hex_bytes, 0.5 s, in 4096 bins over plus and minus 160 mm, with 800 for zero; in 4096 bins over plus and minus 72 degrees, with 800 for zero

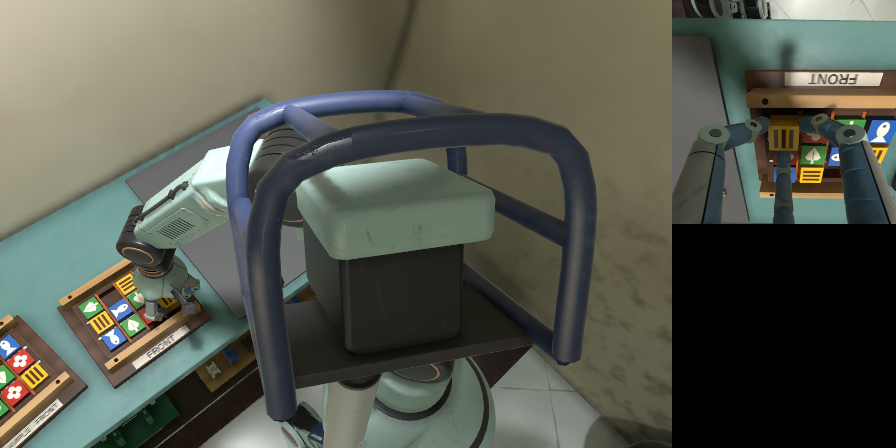R -196 1072 446, 1 100 0, -98 1 -21, 36, tips 0 -26 146, 23 13 146, -22 12 146. Base. Camera 1132, 11 85 51, 99 -12 0

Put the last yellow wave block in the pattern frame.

8037FE7F7800800800B1C80076682289987383278D85281A800800800
